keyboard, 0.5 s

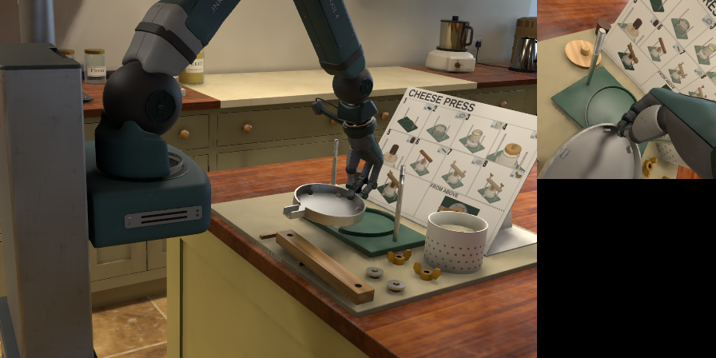R 193 423 1267, -27 95 -16, 78 31 54, 0, tips 13 42 124, 20 51 124, 6 54 126. Base. Camera 530, 1 30 95, 100 -4 0

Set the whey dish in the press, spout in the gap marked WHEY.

> d69 f19 w63 i2 e3 l1 thumb 2 0 -1 index 0 2 1 middle 0 -1 -1
